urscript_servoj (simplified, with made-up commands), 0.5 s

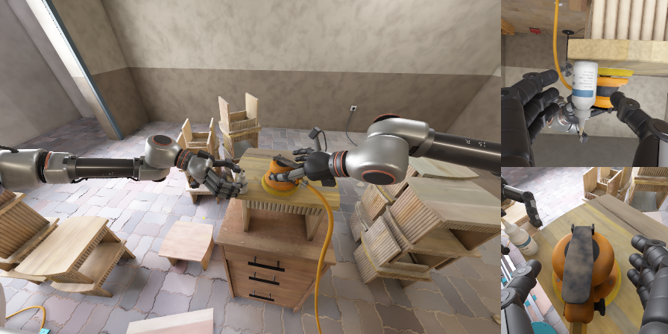R joints 101 49 -94 119 -107 38 -59, 542 -50 1156, 52 66 -55, 78 -63 -1, 107, tips 0 -63 145, 23 62 147, 0 62 147, -23 62 147. L joints 102 59 -122 113 -10 34 -7, 500 100 1125, 0 -93 -38, 100 0 0, 62, tips 0 41 144, 23 -39 147, 0 -39 147, -23 -39 147. Torso joints 734. Base. Camera 135 11 1476, 77 10 -63, 13 -99 0
right: servoj([1.7667, 0.8581, -1.6327, 2.0812, -1.8618, 0.6647, -1.0256])
right: rq_move(38)
right: set_thumb([0.000, -0.063, 0.145])
right: set_index([0.023, 0.062, 0.147])
right: set_middle([0.000, 0.062, 0.147])
right: set_ring([-0.023, 0.062, 0.147])
left: servoj([1.7753, 1.0293, -2.1221, 1.9789, -0.1778, 0.5877, -0.1251])
left: rq_move(130)
left: set_thumb([0.000, 0.041, 0.144])
left: set_index([0.023, -0.039, 0.147])
left: set_middle([0.000, -0.039, 0.147])
left: set_ring([-0.023, -0.039, 0.147])
set_torso([0.734])
set_base([0.000, 0.000, 0.0000])

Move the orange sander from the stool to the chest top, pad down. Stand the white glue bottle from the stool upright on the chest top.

right: servoj([1.7678, 0.8262, -1.6542, 2.0585, -1.8910, 0.6490, -0.9991])
right: set_thumb([0.000, -0.064, 0.145])
right: set_index([0.023, 0.061, 0.147])
right: set_middle([0.000, 0.061, 0.147])
right: set_ring([-0.023, 0.061, 0.147])
left: servoj([1.7702, 1.0015, -2.1307, 1.9839, -0.1523, 0.5545, -0.1479])
